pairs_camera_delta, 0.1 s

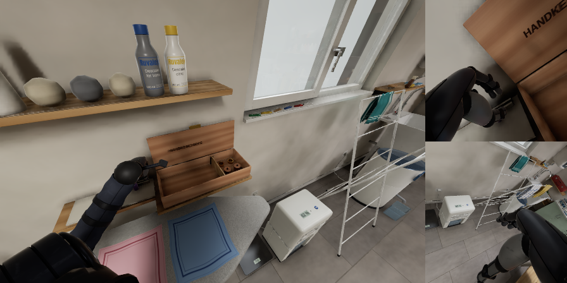R 584 146 33, 0 83 56, 44 -51 74, 96, tips 15 -12 123, 21 106 124, 4 106 125, -13 107 122, -28 104 102. L -300 146 642, -10 66 74, 38 71 -59, 24, tips 15 -27 124, 24 -67 126, 6 -67 125, -10 -40 66, -21 -39 59. Base. Head 26 34. Camera 1580, 0 -83 -56

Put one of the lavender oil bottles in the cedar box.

R: position x=+0 y=+0 z=+0 | L: position x=-30 y=+2 z=-1 rotation rx=-1.0 ry=-3.3 rz=-2.3 grip=+1 thumb thumb_x=+0 thumb_y=+1 thumb_z=+0 index index_x=+0 index_y=+0 index_z=+0 ring ring_x=+0 ring_y=+0 ring_z=+0 little little_x=+0 little_y=+0 little_z=+0 | base forward=+0 left=+0 turn_left=+0.0 | head pan=-0.1 tilt=+0.1
